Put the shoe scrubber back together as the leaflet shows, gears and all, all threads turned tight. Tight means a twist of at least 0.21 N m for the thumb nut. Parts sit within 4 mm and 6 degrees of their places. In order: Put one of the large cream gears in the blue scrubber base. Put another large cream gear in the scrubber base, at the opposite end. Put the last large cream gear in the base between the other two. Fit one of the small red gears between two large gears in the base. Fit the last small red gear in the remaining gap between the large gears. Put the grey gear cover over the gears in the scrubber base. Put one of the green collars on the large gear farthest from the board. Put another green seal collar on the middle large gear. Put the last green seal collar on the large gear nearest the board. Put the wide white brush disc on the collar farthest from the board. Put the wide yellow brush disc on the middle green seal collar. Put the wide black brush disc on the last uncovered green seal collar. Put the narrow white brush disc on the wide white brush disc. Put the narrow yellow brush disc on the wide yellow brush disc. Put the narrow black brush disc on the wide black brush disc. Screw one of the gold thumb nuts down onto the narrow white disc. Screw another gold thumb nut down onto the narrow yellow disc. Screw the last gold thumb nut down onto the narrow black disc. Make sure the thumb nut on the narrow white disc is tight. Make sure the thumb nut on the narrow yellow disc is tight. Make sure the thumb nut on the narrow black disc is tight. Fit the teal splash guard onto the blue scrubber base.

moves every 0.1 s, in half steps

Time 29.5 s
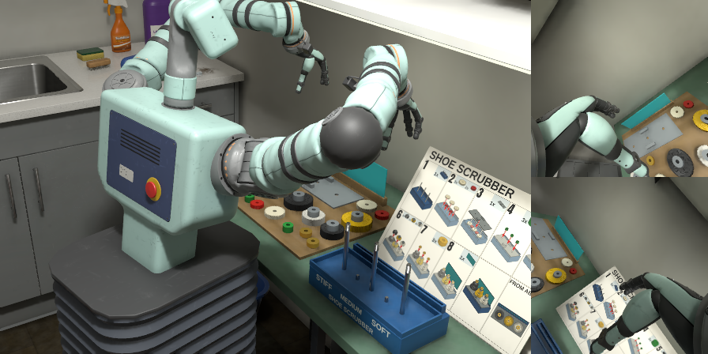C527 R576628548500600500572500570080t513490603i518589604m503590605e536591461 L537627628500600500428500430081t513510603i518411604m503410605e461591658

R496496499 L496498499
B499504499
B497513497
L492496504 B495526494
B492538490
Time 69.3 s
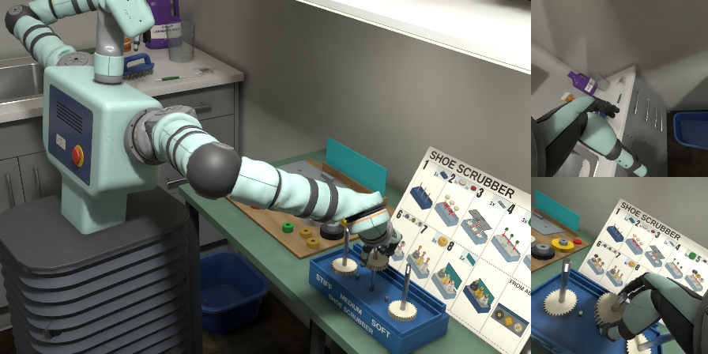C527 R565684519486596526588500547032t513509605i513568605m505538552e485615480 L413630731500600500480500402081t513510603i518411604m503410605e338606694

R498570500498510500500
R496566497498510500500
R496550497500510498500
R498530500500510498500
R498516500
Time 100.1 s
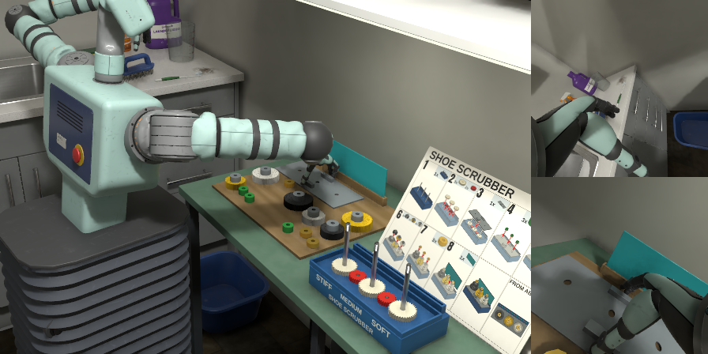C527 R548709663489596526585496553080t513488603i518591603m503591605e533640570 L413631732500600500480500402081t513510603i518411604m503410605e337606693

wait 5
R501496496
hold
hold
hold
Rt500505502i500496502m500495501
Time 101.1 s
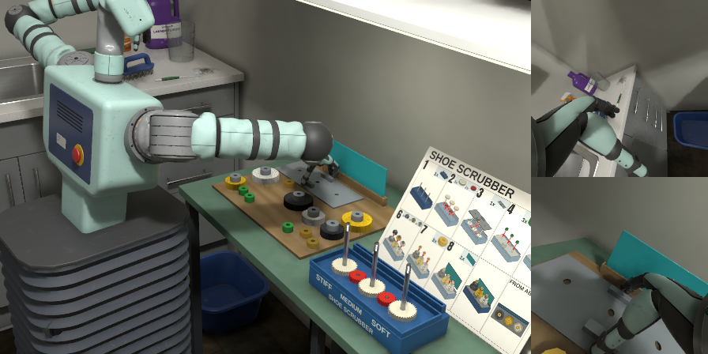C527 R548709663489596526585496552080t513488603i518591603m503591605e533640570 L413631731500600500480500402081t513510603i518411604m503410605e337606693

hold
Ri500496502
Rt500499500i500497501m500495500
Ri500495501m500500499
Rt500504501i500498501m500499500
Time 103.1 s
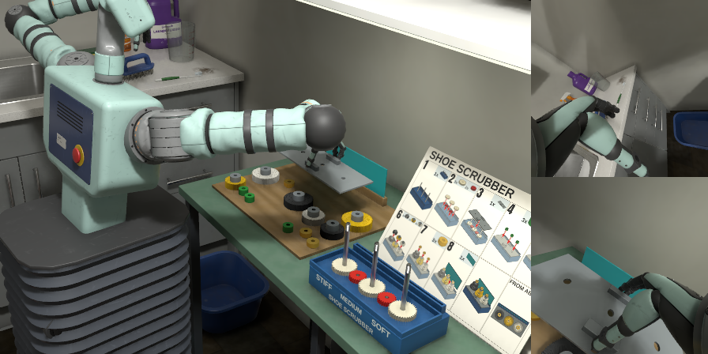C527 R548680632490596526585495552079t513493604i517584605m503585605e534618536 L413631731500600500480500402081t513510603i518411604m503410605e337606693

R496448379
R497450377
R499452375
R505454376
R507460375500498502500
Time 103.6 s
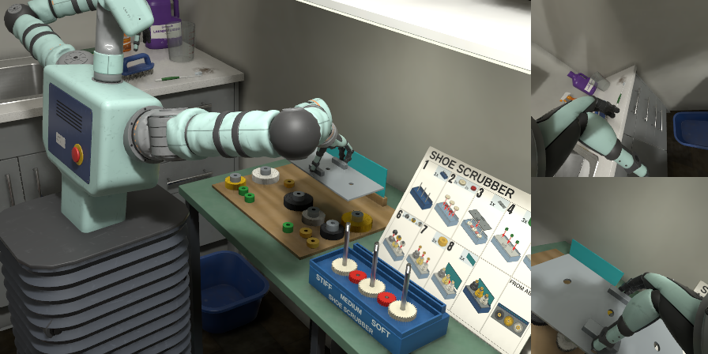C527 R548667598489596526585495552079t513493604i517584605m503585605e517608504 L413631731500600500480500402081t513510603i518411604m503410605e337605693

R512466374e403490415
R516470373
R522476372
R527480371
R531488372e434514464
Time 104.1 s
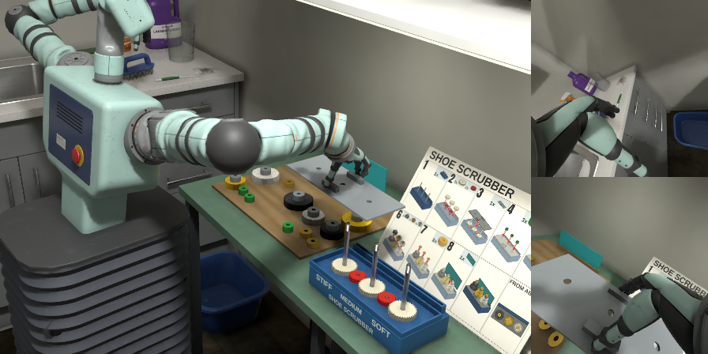C527 R553661564489596526585495553079t513493604i517584605m503585605e491606485 L413630731500600500480500402081t513510603i518411604m503410605e337606693

R533492372e447526471
R535496372
R536498375
R535498381
R528502393
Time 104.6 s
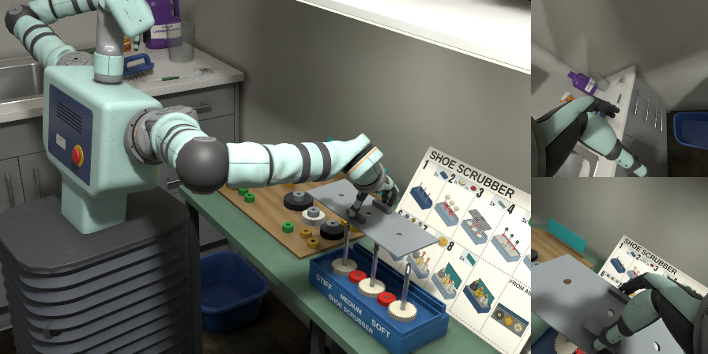C527 R563660530488596527584496553079t513493604i517584605m503585605e481612479 L413630731500600500480500402081t513510603i518411604m503410605e338606694

R519514426
R510522459t499529502i500482502
R503514484
R499502496
hold
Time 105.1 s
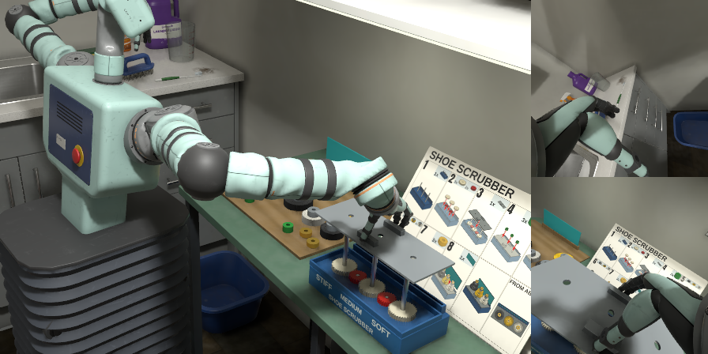C527 R566665519488596526585496553079t511493604i518584605m503585605e482614479 L414630731500600500480500402081t513510603i518411604m503410605e338606694

hold
hold
Rt502529502
R498496502
hold
hold
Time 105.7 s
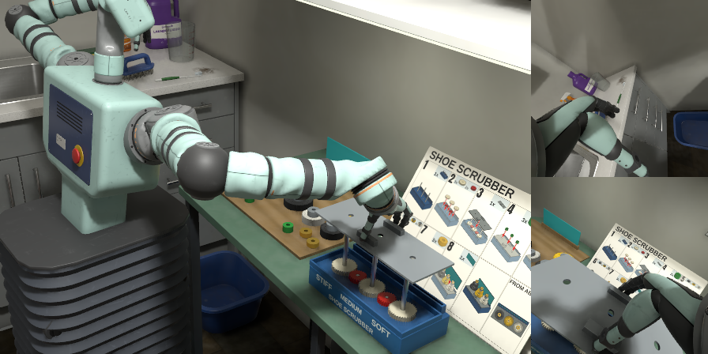C527 R566665519488596526585496553079t512493604i518584605m503585605e481614479 L413630731500600500480500402081t513510603i518411604m503410605e338606694

hold
hold
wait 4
R491500502498500498500e495508497
R487504501496500497500
R492504500t502529502
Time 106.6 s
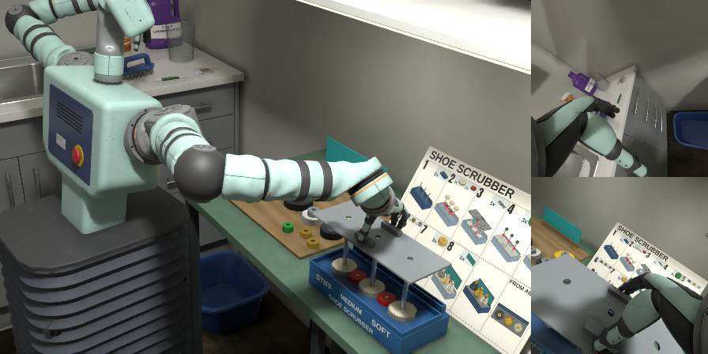C527 R564666519489596525585496553079t512493604i518584605m503585605e480615479 L413630731500600500480500402081t513510603i518411604m503410605e338606694

R496504501
R498508502
R498512500
R498522500
R498534500
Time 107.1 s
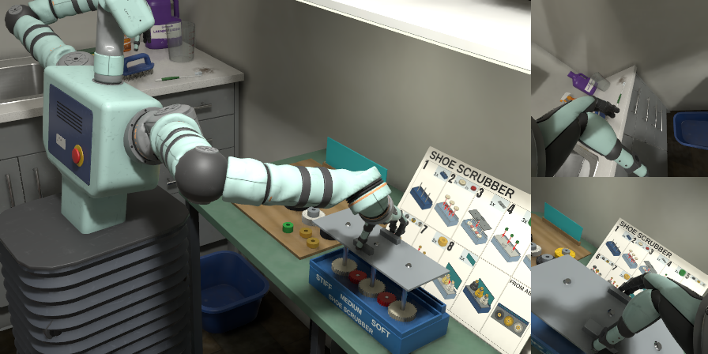C527 R564671519489596525585496553079t513493604i518584605m503585605e481616479 L413630731500600500480500402081t513510603i518411604m503410605e338606694

R498552500
R498564500
R496568499
R496566499
R498552500
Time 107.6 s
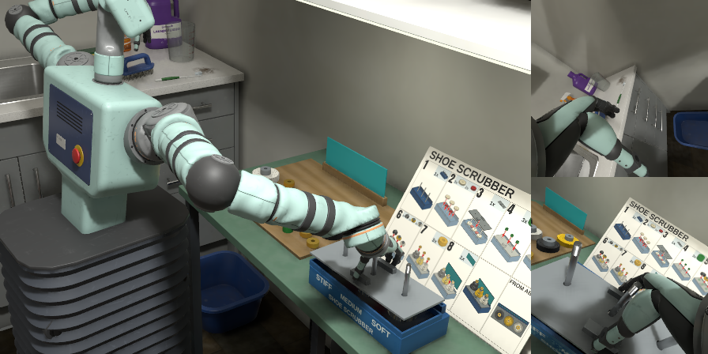C527 R564690519489596525585496553079t513493604i518584605m503585605e485620479 L413630731500600500480500402081t513510603i518411604m503410605e338606694

R498532498
R496516499
R496506499
R498500500
hold
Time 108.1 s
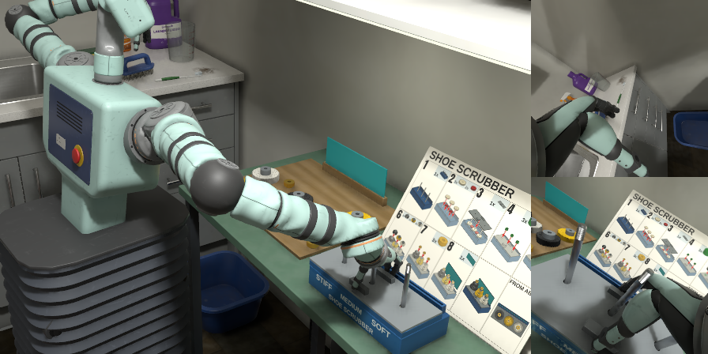C527 R564694519489596525585496553079t513493604i518584605m503585605e486622480 L413630731500600500480500402081t513510603i518411604m503410605e338606694

hold
Rt501522503i499487502m500491500
R498496500500502500500t500507501i500496501m500497500
Rt500499500i500501500m500501500
Rt500499500i500501500m500501500
Rt500499500i500501500m500502500
R496494499t500499499i500502499m500502500
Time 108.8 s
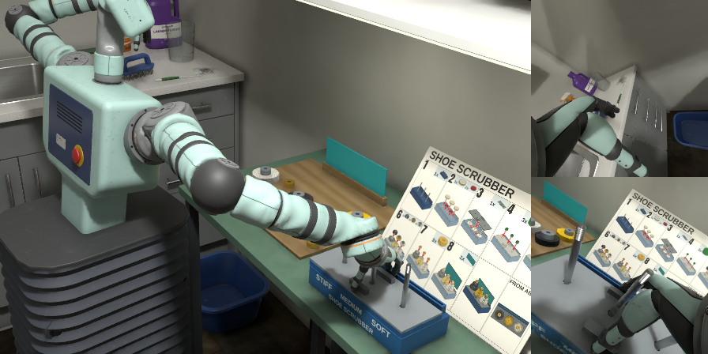C527 R564694519489596525585496553080t512490604i518587605m503587605e487622480 L413630731500600500480500402081t513510603i518411604m503410605e338606694

R498480500t500496498i500505498m500506499
R498460500t500495497i500506497m500506498
R498436500t500496498
R498418500e478482496
R498412502e478484496
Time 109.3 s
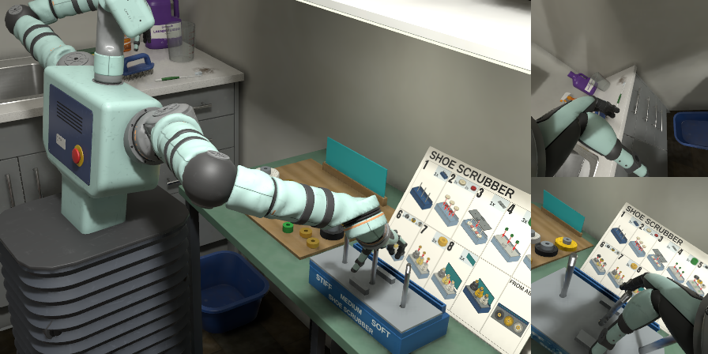C527 R564681519490596525585496552080t512485601i518590604m503593603e483618479 L413631731500600500480500402081t513510603i518411604m503410605e338606694

R498414500
R498434500
R498458500
R498478500
hold
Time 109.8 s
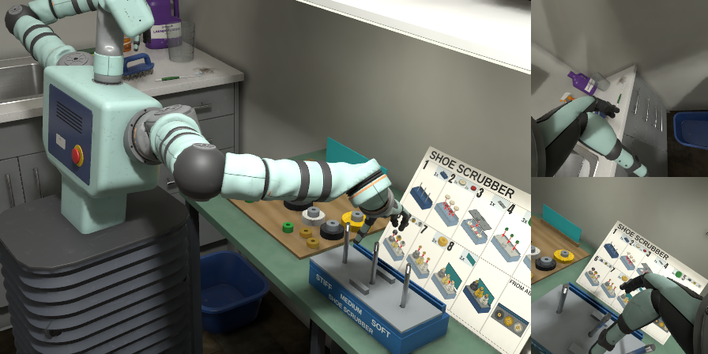C527 R564667519489596524585496552080t512485601i518590604m503593603e480615479 L413631731500600500480500402081t513510603i518411604m503410605e338606694

hold
hold
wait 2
Rt500501501i499502499m500489501
Rt500503502i497501500m500467495
Rt500504502i496500500m501451476
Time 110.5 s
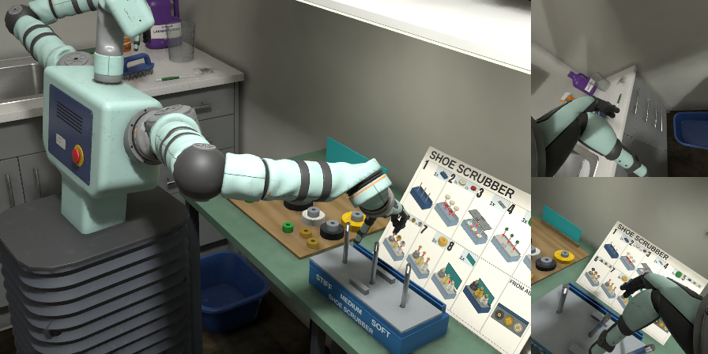C527 R564667519489596525585496552080t513487602i516590604m503572602e480615479 L413630731500600500480500402081t513510603i518411604m503410605e338606694

Ri496499500m502456464
Rm501475469
Rm500490483
Rm501497491
Rm500499494
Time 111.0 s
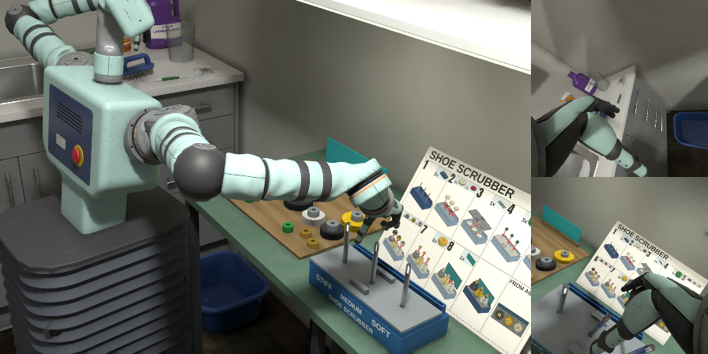C527 R564667519489596525585496552061t513489603i513589604m505537565e480615479 L413630731500600500480500402081t513510603i518411604m503410605e338606694

R496496507t500510501i500496501
R488496526500498500500t500515501i500490501m500500498
R481496553500496500500t500516501i500489501
R471496582500496500500t500513500i500487500
R465496601500496500500t500512500i500488500
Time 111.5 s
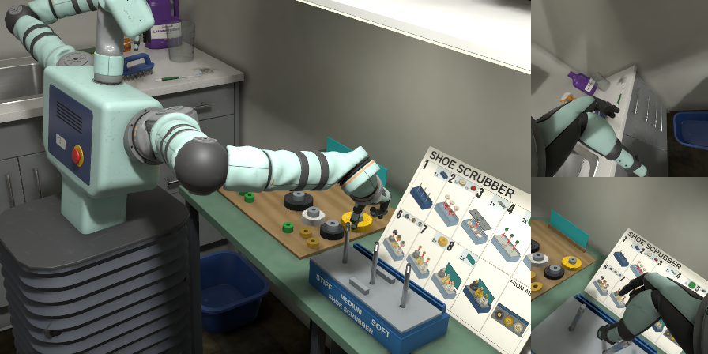C527 R560666534489596524584496555036t513507604i513575605m505537562e481612479 L413630731500600500480500402081t513510603i518411604m503410605e338606694

R461496610500494502500t500506500i500488500e522482511
R458496614502492502500t500505500i500494500e534484515
R458498614502494502500t500499500i500499500e543482521
R457504612502494502500t501508499i501493499m500500499e550486525
R453512611502492502500t500501500i500498500m500499500e559492531
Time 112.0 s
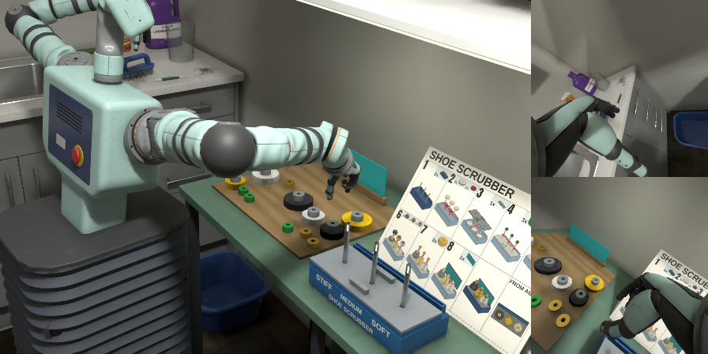C527 R548668565485596523580498560023t513515604i513564605m505537562e491607484 L413631731500600500480500402081t513510603i518411604m503410605e338606694

R450522606502492502500t500507499i500492499m500500499e566498536
R445536599502494502500t500498501i500502501m500500501
R439550586502496500500
R435568568502496500500m500500501
R439580551502494502500t500499500
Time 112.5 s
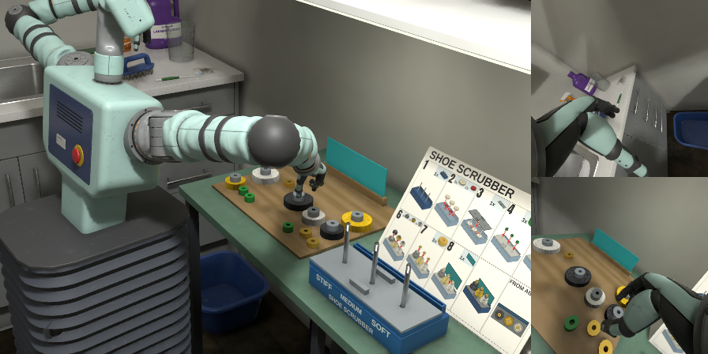C527 R532682589482596522577499564024t513514605i513565606m505537563e510609496 L413631731500600500480500402081t513510603i518411604m503410605e338606693

R450588537
R464582525500498500500
R479562512
R493540503
R498520498
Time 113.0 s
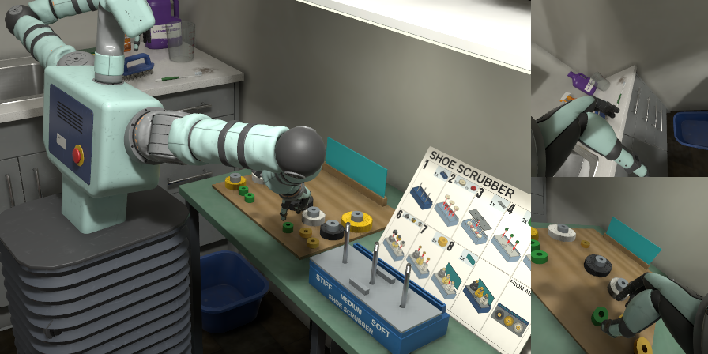C527 R526700594481596522575500566024t513514605i513565606m505536563e522618507 L413631731500600500480500402081t513510603i518411604m503410605e337606693

R498506498
hold
hold
hold
hold
R493514505502500500500
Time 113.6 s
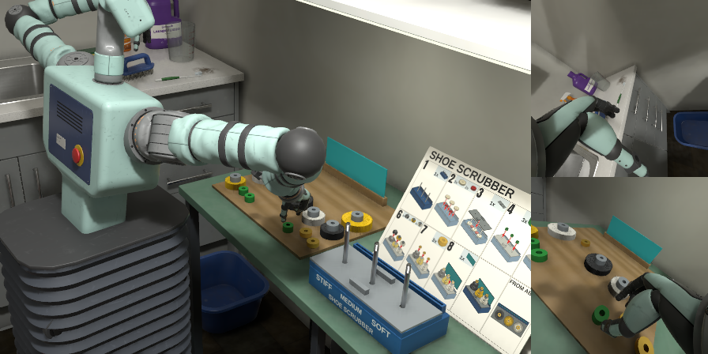C527 R525701594481596522576500566024t513514605i513565606m505536563e522619507 L413631731500600500480500402081t513510603i518411604m503410605e337606693

R489532512
R492538509
R495534503
R498520500
Re505500507
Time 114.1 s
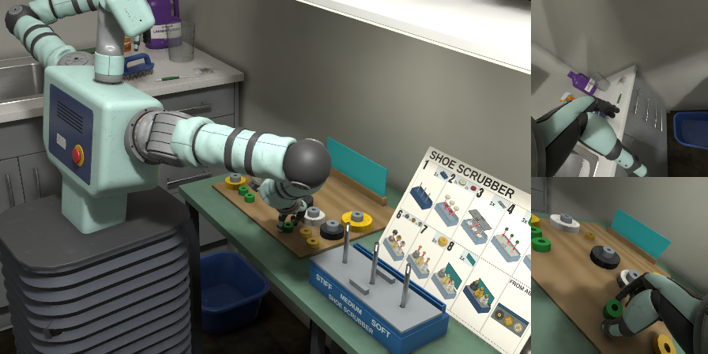C527 R524710596481596522576500566024t513514605i513565606m505536563e526626511 L413631731500600500480500402081t513510603i518411604m503410605e337606693

R498498498
hold
hold
Rt500503500i500496500
Rt500505500i500494500
Rt500505500i500494500
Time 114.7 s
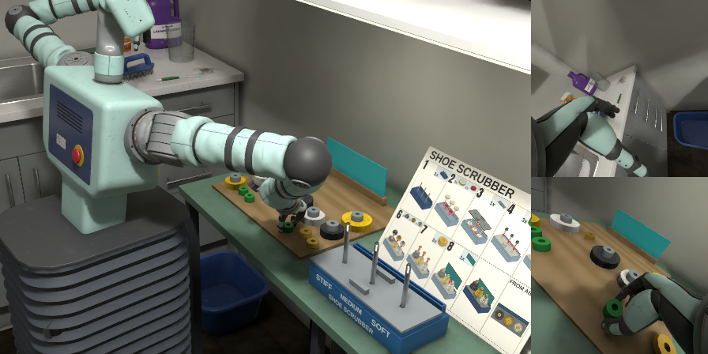C527 R524710596481596522575500566019t513517605i513561606m505536563e526625512 L413631731500600500480500402081t513510603i518411604m503410605e337606693

Rt500505500i500494500
Rt500505500i500493500
Ri500493500
Rt500501500i500497499
Rt500506498i500493497m500500499
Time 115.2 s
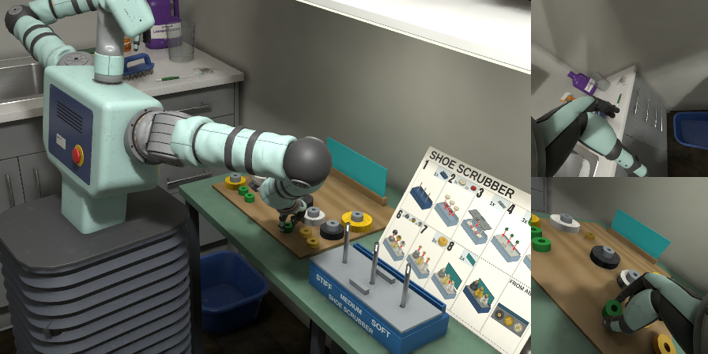C527 R524710596481596522575500566014t513519605i513556606m505536563e526625512 L413631731500600500480500402081t513510603i518411604m503410605e337606693

Rt500512497i501488496m500500497
R498494498t501517495i502485495
R501476496t501516496m500500497
R508454489m500500497
R530438465500506500500
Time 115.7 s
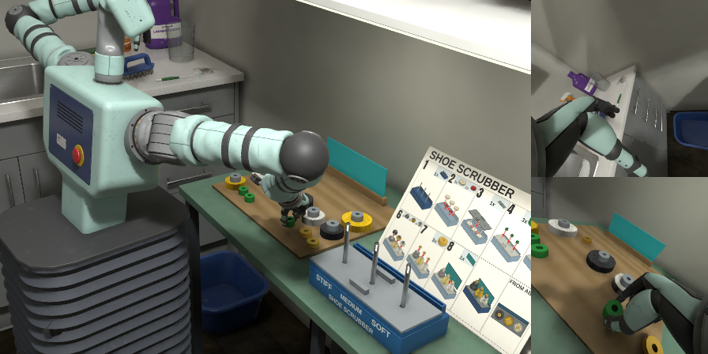C527 R526703594481596522576500565012t513521604i513554605m505537559e524621509 L413631731500600500480500402081t513510603i518411604m503410605e337606693

R551430441500512502500m500500497
R564434425500514500500
R572442419500514500500
R575446415500514500500m500500498
R577446416500514500500
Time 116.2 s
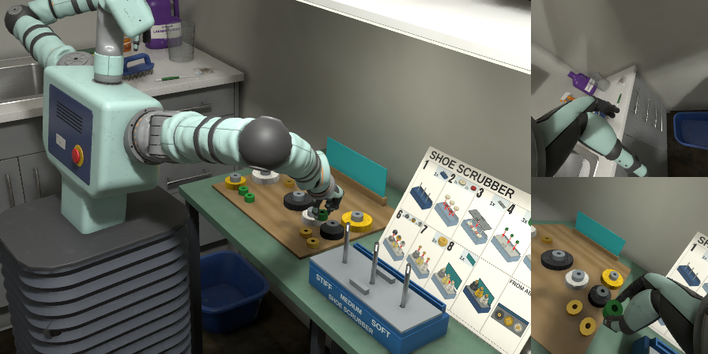C527 R545687573484596525584500554012t513521604i513554605m505537556e506608493 L413630731500600500480500402081t513510603i518411604m503410605e337606693

R577446416500514500500
R575446415500516500500m500500498e460490477
R573444415500516500500e467498481
R571446413500516500500e477502485
R568450410500516500500
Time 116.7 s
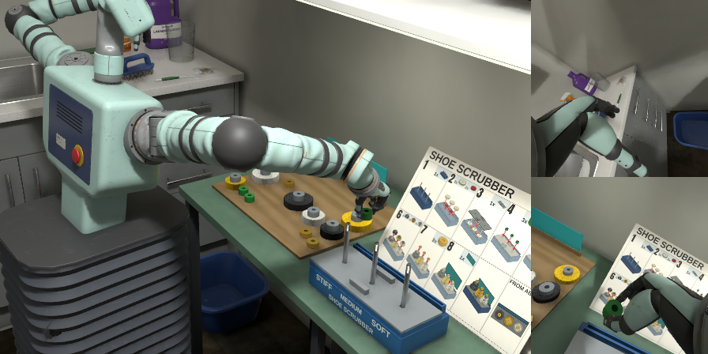C527 R566672549488595527591500541012t513521604i513554605m505537553e495606487 L413630731500600500480500402081t513510603i518411604m503410605e337606693

R563452405498516500500
R554456397498506500500
R543464392500492500500
R526474385500480498500
R510484382500472498500e505524497
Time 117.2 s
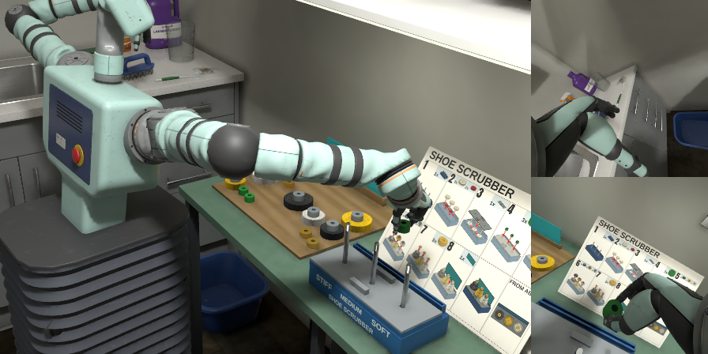C527 R578663519486595527589500546012t513521604i513554605m505537553e493608485 L413631731500600500480500402081t513510603i518411604m503410605e337606693

R500492392498470500500e516534499
R493500405498472500500e520544500
R491512433498480500500e518540502
R493524464498490500500e512528502
R495520485e506514501
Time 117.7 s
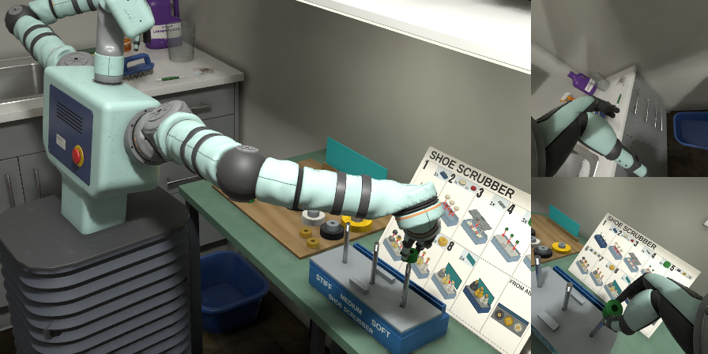C527 R577667500482595524579499562012t513521604i513554605m505537553e497618485 L413630731500600500480500402081t513510603i518411604m503410605e338606694

Re502502500
hold
hold
R498496500
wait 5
R498498502
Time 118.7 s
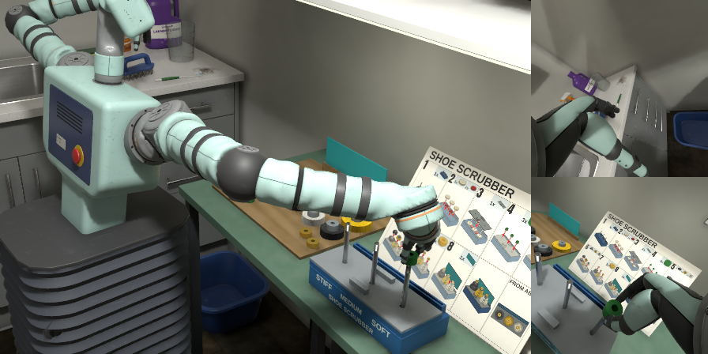C527 R577667500482596523579500561012t513521604i513554605m505537553e497618485 L413630731500600500480500402081t513510603i518411604m503410605e338606694

R498500502e502510498
R498502502e500514498
R498502502e502510498
R498504500500506500500e495508497
R496508499500510500500e487512493
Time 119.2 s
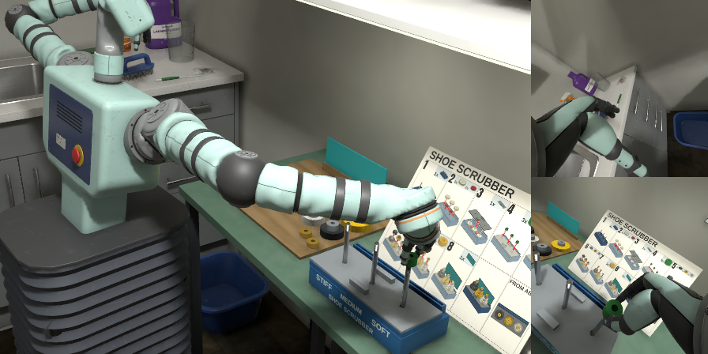C527 R577669500482596524580500560012t513521604i513554605m505537553e496621485 L413630731500600500480500402081t513510603i518411604m503410605e338606694

R496518499500512500500e489522492
R498530500500514500500e485520493
R498550500500514500500e493522494
R496566497500514500500e491530496
R496568497500514498500e486564497 Le502500500
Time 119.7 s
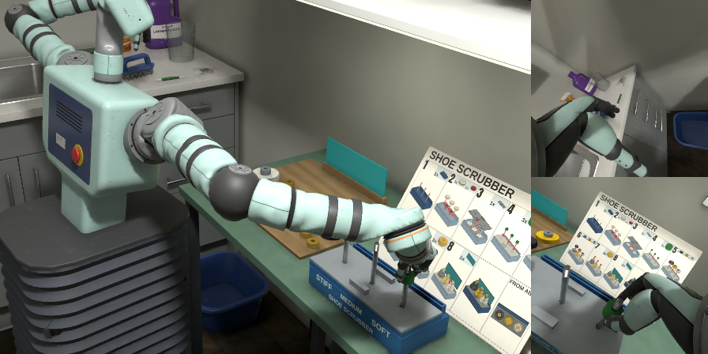C527 R577681500485595526587500549012t513521604i513554605m505537553e494627483 L413630731500600500480500402081t513510603i518411604m503410605e337606693

R498566498500514498500e483590503
R498550500500514498500t499515496m500501499e483572505
R498532502500512500500e489540504
R496516499500508500500e493522503
R496506499e496512501
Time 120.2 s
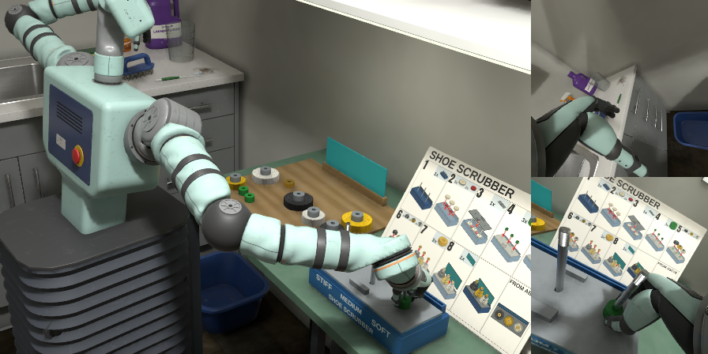C527 R577694500488595528592500539012t512521604i513555605m505538552e490643484 L413630731500600500480500402081t513510603i518411604m503410605e337606693

R498500500e500506502
hold
hold
hold
Rt501511497i502489497
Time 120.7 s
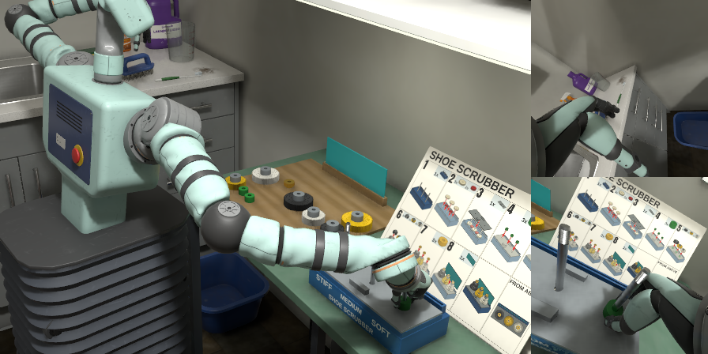C527 R577694500488595528592500539012t512521604i513555605m505538552e490644484 L413630731500600500480500402081t513510603i518411604m503410605e337606693

Rt500504499i500496499
Rt500499500i500501500
Rt500499500i500501500
Rt500498500i500502500
R498492500t500498500i500502500
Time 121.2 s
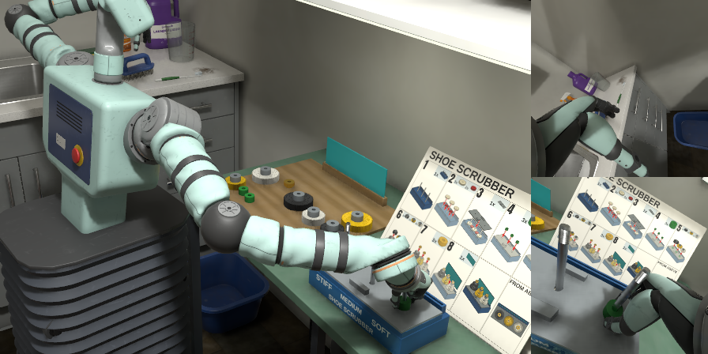C527 R577694500488595528592500539016t512519604i513557605m505538552e490644484 L413630731500600500480500402081t513510603i518411604m503410605e337606693

R498472500t500494500i500506500m500500502e502472492
R498446500t501495500i500507500m500499505
R498412502m500500506
R495386505m500500505
R484384527500498500500m500500505
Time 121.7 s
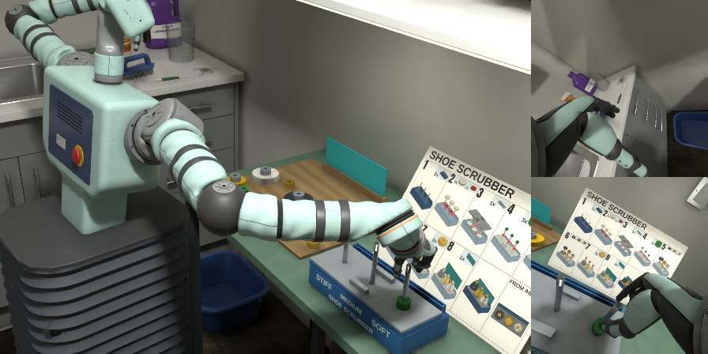C527 R577673501489596527592500539024t512514604i513564605m505537558e489633481 L413630731500600500480500402081t513510603i518411604m503410605e338606693

R475398554500496500500m500499504
R460434584500492500500e475486491
R450468606502490502500e475484491
R444488615502488502500m500500501
R441494618502488500500
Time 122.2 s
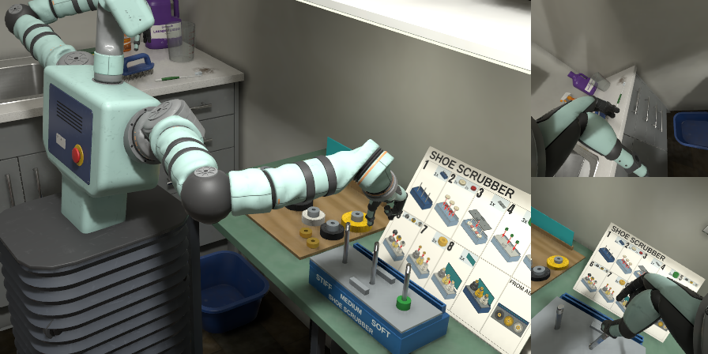C527 R565662527487596525589500546024t512514604i513564605m505536562e483625479 L413630731500600500480500402081t513510603i518411604m503410605e338606693

R443498617502490500500
R443496617502490500500e511488504
R443496619502488500500e523488509
R443496619502488500500e536480516
R443498619502490500500e547472522
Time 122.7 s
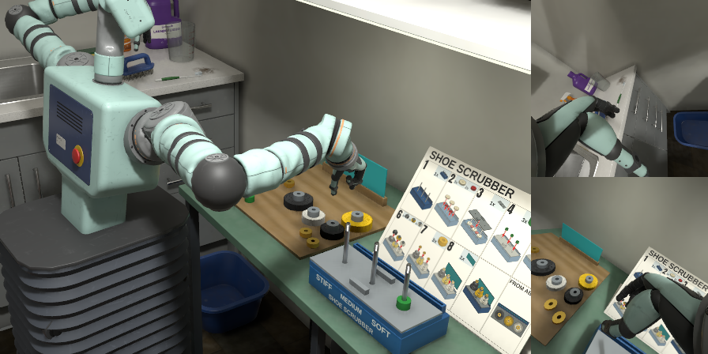C527 R549662560484596524584500555024t512514604i513564605m505536562e487620480 L413631731500600500480500402081t513510603i518411604m503410605e338606694

R443496617502490500500e559470531
R441498617502490500500
R441502617502490500500
R440510614502488500500
R438518614502488500500
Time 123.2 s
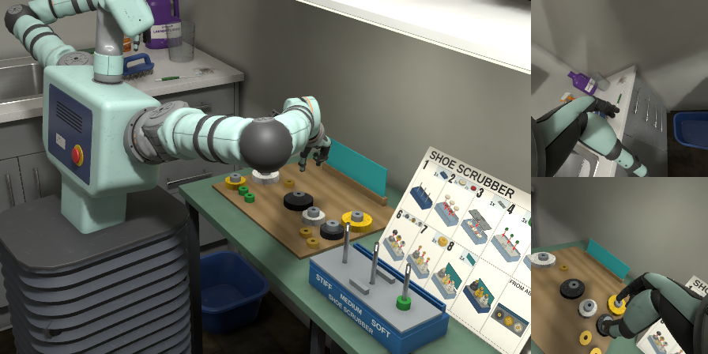C527 R534664592482596522578501563024t512514604i513564605m505536562e506609494 L413631731500600500480500402081t513510603i518411604m503410605e337606693

R435528609502488500500
R432538602504488501500
R430552594504490499500e572482625
R429562585502490498500
R431572578502490500500
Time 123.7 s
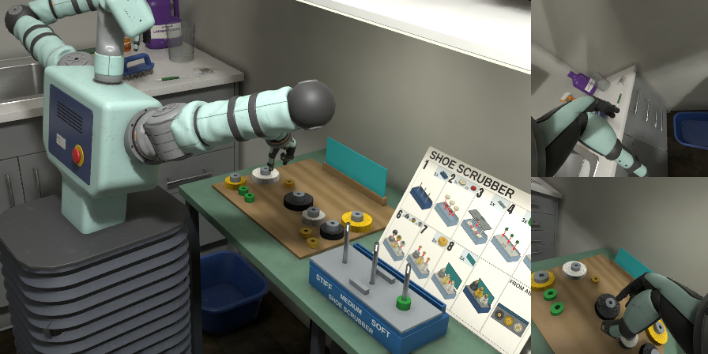C527 R515678618479596520571501570024t512514604i513564605m505536562e527603526 L413631731500600500480500402081t513510603i518411604m503410605e337606693

R433580570502490500500
R434580562502490500500
R442572555502492500500e521564604
R462558537502494498500e509554573
R480544518e504544540
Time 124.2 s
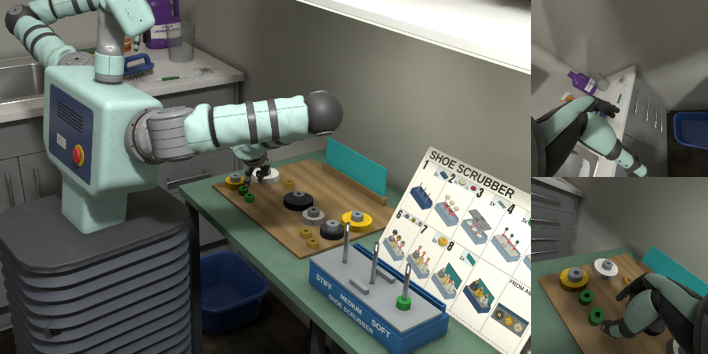C527 R501698633478596519566501575024t512514604i513564605m505536562e535618555 L413631732500600500480500402081t513510603i518411604m503410605e337606693

R491524504
R498510498
hold
hold
hold
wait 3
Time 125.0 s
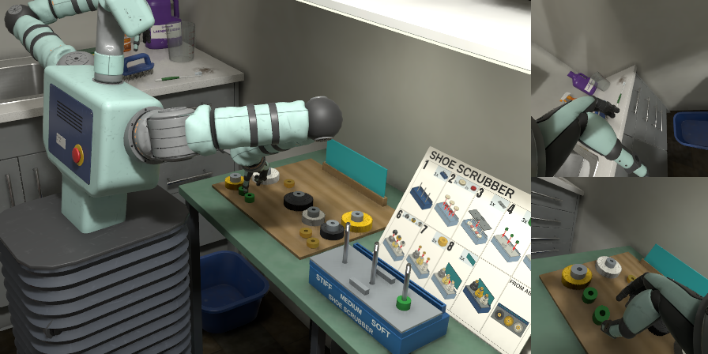C527 R501701633478596519566500575024t512514604i513564605m505536562e536622557 L413631731500600500480500402081t513510603i518411604m503410605e337606693

R501498496
hold
hold
hold
R491514504
R486532509500502500500
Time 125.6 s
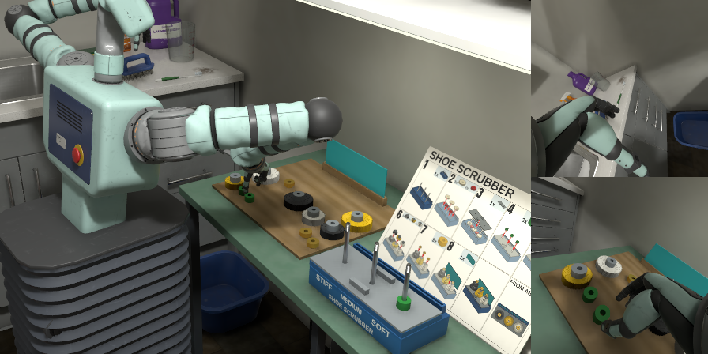C527 R500702634478596519566500575024t512514604i513564605m505536562e536623558 L413631731500600500480500402081t513510603i518411604m503410605e337606693

R491538506
R496534501
R498520500
R498506498
hold
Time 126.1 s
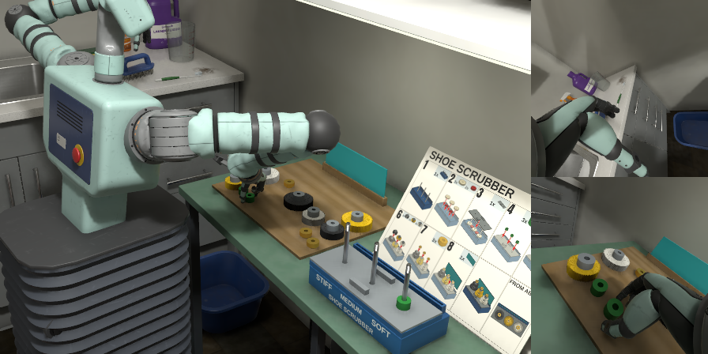C527 R499710635478596519567500575024t512514604i513564605m505536562e536631561 L413631731500600500480500402081t513510603i518411604m503410605e337606693

hold
hold
Rt500505500i500495500
hold
Rt500505500i500495500
Rt500504500i500495500
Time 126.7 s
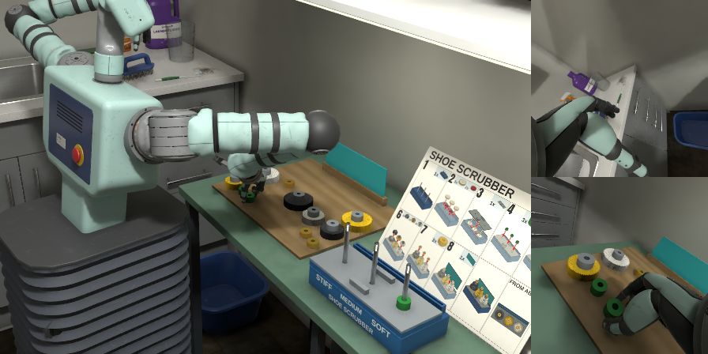C527 R499710635478596519567500575018t513518604i513560605m505536562e536631561 L413631731500600500480500402081t513510603i518411604m503410605e337606693

Rt500504500i500495500
Rt500504500i500495500
Rt500504500i500494500
Rt500503499i500496499
Rt501508498i502491497m500500498
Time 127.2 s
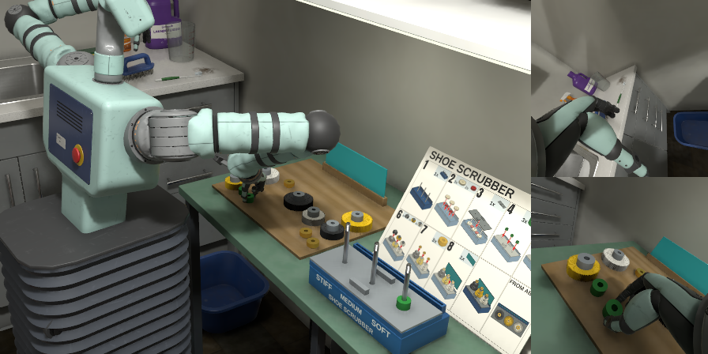C527 R499710635478596519567500575013t513520605i512556606m505536562e536631561 L413631731500600500480500402081t513510603i518411604m503410605e337606693

R500494498t501514496i502486495m500500497e499492504
R501474496t501515496e500476498
R504452491t501515496i502486496m500500497e500460488
R519426477m500500497e500434459
R536408463500502500500e497416428
